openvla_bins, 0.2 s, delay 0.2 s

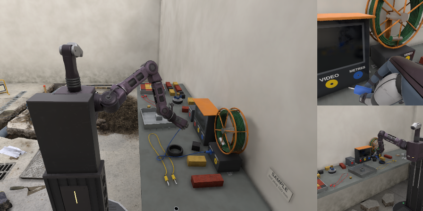R 175 134 1252, 39 49 78, 79 26 -56, 4, tips 12 27 105, 13 49 106, 5 38 54, -8 36 48, -18 35 43. Base. Camera 776, 4 -90 -43

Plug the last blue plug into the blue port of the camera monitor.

128 128 130 128 128 128 0 128 128 128 128 128 128 128 128 128 128 128 128 128 128 128 153 123 112
